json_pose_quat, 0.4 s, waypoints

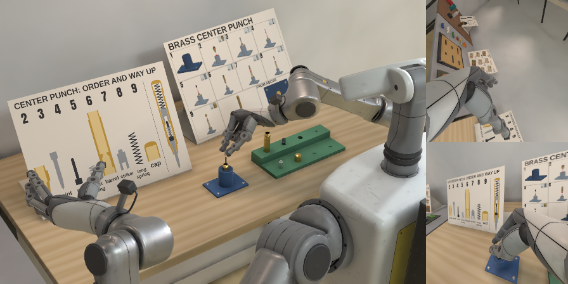R 591 -14 116, -2 72 -70, 100 3 0, 0, tips 16 35 135, 18 56 136, 7 47 78, -11 43 69. L 398 493 362, 91 -40 7, -41 -90 13, 104, tips 9 10 133, 25 -112 135, 6 -113 135, -11 -113 131. Base. Camera -581 886 1072, 68 -50 -54, -60 -80 -1
{"right": {"position": [0.591, -0.014, 0.116], "rotation": [0.280, -0.640, -0.662, -0.272], "gripper": 0.000, "thumb": [0.016, 0.035, 0.135], "index": [0.018, 0.056, 0.136], "middle": [0.007, 0.047, 0.078], "ring": [-0.011, 0.043, 0.069]}, "left": {"position": [0.398, 0.493, 0.362], "rotation": [0.195, 0.673, -0.097, 0.706], "gripper": 0.104, "thumb": [0.009, 0.010, 0.133], "index": [0.025, -0.112, 0.135], "middle": [0.006, -0.113, 0.135], "ring": [-0.011, -0.113, 0.131]}, "base": [0.000, 0.000, 0.000]}

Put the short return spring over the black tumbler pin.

{"right": {"position": [0.593, -0.015, 0.098], "thumb": [0.016, 0.039, 0.134], "index": [0.018, 0.058, 0.135]}, "left": {"rotation": [0.195, 0.673, -0.098, 0.707]}}
